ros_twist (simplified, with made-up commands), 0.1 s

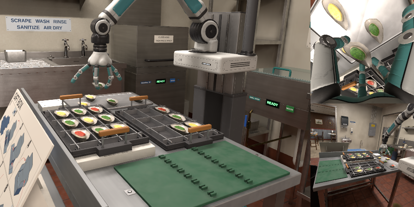R 595 -107 103, 1 -4 -100, 14 99 -4, 64, tips 0 -59 147, 111 -36 129, 19 27 148, -17 23 148, -111 -36 130. Base. Camera 1187 1079 377, -59 -77 -26, -80 60 3

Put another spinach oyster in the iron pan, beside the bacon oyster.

twist: {linear: {x: -0.124, y: 0.289, z: 0.004}, angular: {x: -0.12, y: -0.02, z: -0.12}}
gripper: {position: 0.049}
thumb: {thumb_x: 0.000, thumb_y: 0.000, thumb_z: 0.000}
index: {index_x: 0.000, index_y: 0.000, index_z: 0.000}
middle: {middle_x: 0.000, middle_y: 0.000, middle_z: 0.000}
ring: {ring_x: 0.000, ring_y: 0.000, ring_z: 0.000}
little: {little_x: 0.000, little_y: 0.000, little_z: 0.000}
cmd_vel: {linear: {x: 0.000, y: 0.000}, angular: {z: 0.00}}
